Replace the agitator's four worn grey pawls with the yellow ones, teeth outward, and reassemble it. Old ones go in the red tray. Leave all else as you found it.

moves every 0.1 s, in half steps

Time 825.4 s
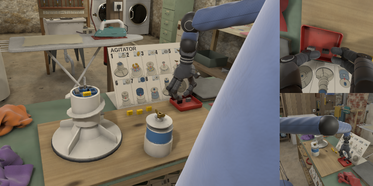C527 R555629504500600500416500445029t500472660i515522660m485526660e642506449

R421472458t500503499e449484518
R397490446e430486525
R384498440e420490527
R389498441e415490525
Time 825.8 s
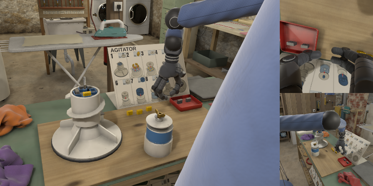C527 R535626494501600501416501445026t500474659i515523660m485524660e628502453

R403504446e424500521
R423512457499500503500e442508516
R456526474e459514512
R482532488
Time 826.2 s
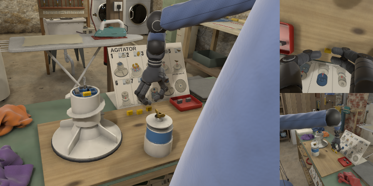C527 R519629486501600500416501445026t500475659i515523660m485524660e615502457

R494520496
R499506498
hold
hold
